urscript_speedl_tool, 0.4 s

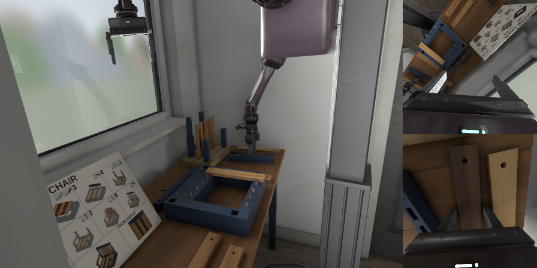R 265 526 1322, 0 100 0, 49 0 87, 63. L -218 -29 801, 0 100 0, -97 0 -23, 110. Base. Camera 546, -2 29 96, 100 7 0

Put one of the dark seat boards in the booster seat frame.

speedl(in_tool([0.000, 0.001, -0.001, 0.01, -0.01, 0.00]), a=5) # right
rq_move(223) # right
speedl(in_tool([0.000, 0.000, 0.000, 0.00, 0.00, 0.00]), a=5) # left
rq_move(0) # left
set_base([0.000, 0.000, 0.000])
